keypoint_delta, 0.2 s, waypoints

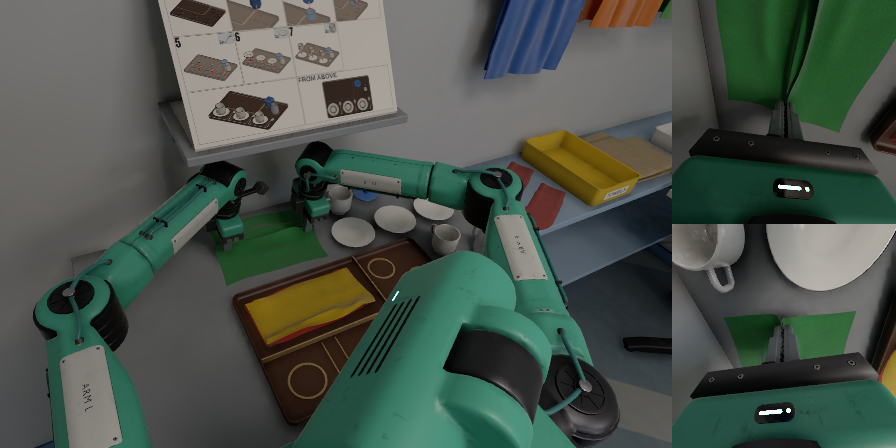R -18 749 851, -7 99 12, 47 14 -87, 2. L -202 746 765, -8 99 12, 47 14 -87, 2. Base. Camera 774, 5 65 75, 100 -8 0

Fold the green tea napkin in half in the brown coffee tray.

R509492485488493522483496531 L509493482482495532487492523 B500500500
